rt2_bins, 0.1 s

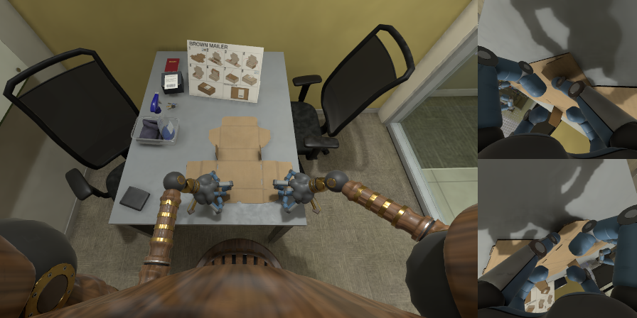R 434 -188 36, 12 59 -80, 15 79 60, 21, tips 0 -6 182, 35 0 132, 0 34 132, -34 0 132. L 429 78 24, 13 -59 -79, -17 78 -61, 14, tips 0 -1 178, 34 0 132, 0 -35 132, -34 0 132. Base. Head 1 62. Camera 96 -2 1005, 47 1 -88, 2 -100 0

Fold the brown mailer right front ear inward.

0 128 134 136 128 128 128 236 128 130 127 128 128 128 128 128 128 128 128 128 128 128 128 128 128 128 211 128 127 128 128 128 128 128 128 128 128 128 128 128 128 128 128 128
